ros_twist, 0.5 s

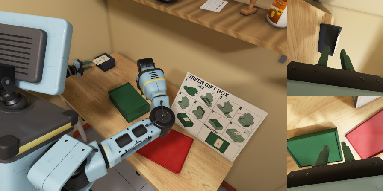R 604 -224 154, 0 1 -100, -45 -89 -1, 36. L 763 310 81, 94 -30 -17, 16 -7 98, 31. Base. Camera -37 -542 902, 61 31 -72, 46 -89 0

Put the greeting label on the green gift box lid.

right_twist: {linear: {x: 0.000, y: 0.000, z: 0.000}, angular: {x: 0.00, y: 0.00, z: 0.00}}
right_gripper: {position: 0.036}
left_twist: {linear: {x: 0.068, y: -0.022, z: 0.001}, angular: {x: 0.00, y: 0.00, z: 0.00}}
left_gripper: {position: 0.031}
cmd_vel: {linear: {x: 0.000, y: 0.000}, angular: {z: 0.000}}
